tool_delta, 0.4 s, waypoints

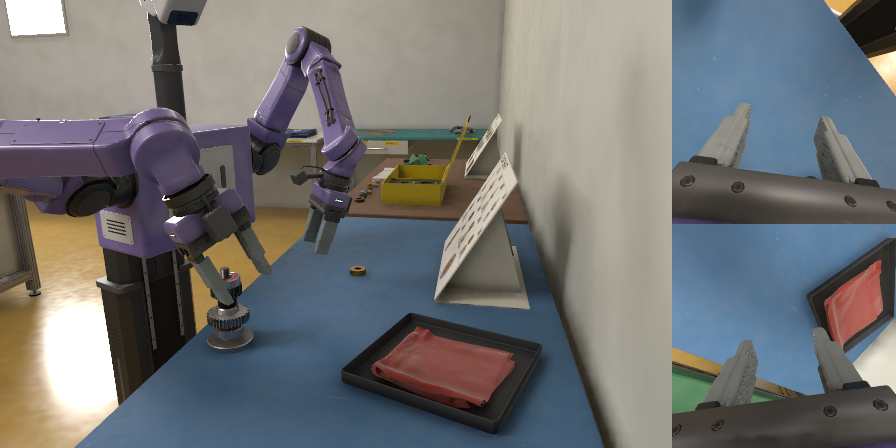R -135 267 682, 39 91 13, 70 -39 60, 58. L -51 340 1078, -31 95 -5, -37 -7 93, 66. Base. Camera 466, -1 27 96, 100 2 0

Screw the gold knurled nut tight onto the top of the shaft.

R500500500 L349582539511467478500 B500500500
